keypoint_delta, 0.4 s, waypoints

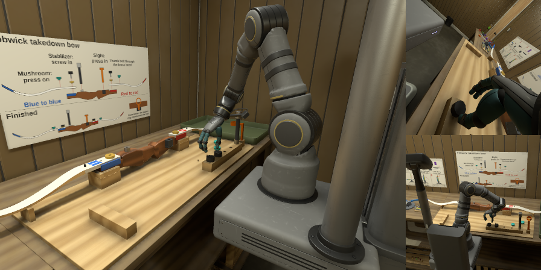R 38 290 792, 0 100 0, -80 0 -60, 44, tips 13 11 104, 20 68 106, 6 67 105. Base. Camera 388, 1 29 96, 100 -3 0

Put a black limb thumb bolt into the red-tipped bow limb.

R499533500504499503497499498t500501500i500499500m500499500
